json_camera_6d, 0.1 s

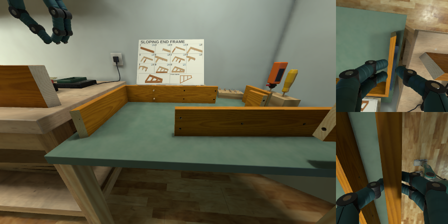R 475 -6 217, -14 89 43, -6 43 -90, 15, tips 0 -16 144, 12 17 146, -12 17 146. L -273 -179 263, -1 82 58, -100 0 0, 13, tips 0 15 146, 12 -15 146, -12 -15 147. Base. Head 0 25. Camera 235, 0 -91 -42
{"right": {"position": [0.475, -0.006, 0.217], "rotation": [0.989, 0.146, 0.009, -0.055, 0.431, -0.901], "gripper": 0.015, "thumb": [0.000, -0.016, 0.144], "index": [0.012, 0.017, 0.146], "middle": [-0.012, 0.017, 0.146]}, "left": {"position": [-0.273, -0.179, 0.263], "rotation": [-0.001, 0.575, -0.818, -1.000, -0.005, -0.002], "gripper": 0.013, "thumb": [0.000, 0.015, 0.146], "index": [0.012, -0.015, 0.146], "middle": [-0.012, -0.015, 0.147]}, "base": [0.000, 0.000, 0.000], "head": [0.000, 0.435]}

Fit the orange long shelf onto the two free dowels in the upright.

{"right": {"position": [0.473, -0.025, 0.181], "rotation": [0.989, 0.148, 0.010, -0.055, 0.425, -0.903], "gripper": 0.000, "thumb": [0.000, 0.016, 0.125], "index": [0.012, -0.011, 0.133], "middle": [-0.012, -0.010, 0.133]}, "left": {"position": [-0.273, -0.179, 0.263], "rotation": [-0.001, 0.575, -0.818, -1.000, -0.005, -0.003], "gripper": 0.013, "thumb": [0.000, 0.016, 0.145], "index": [0.012, -0.014, 0.146], "middle": [-0.012, -0.014, 0.146]}, "base": [0.000, 0.000, 0.000], "head": [0.000, 0.434]}
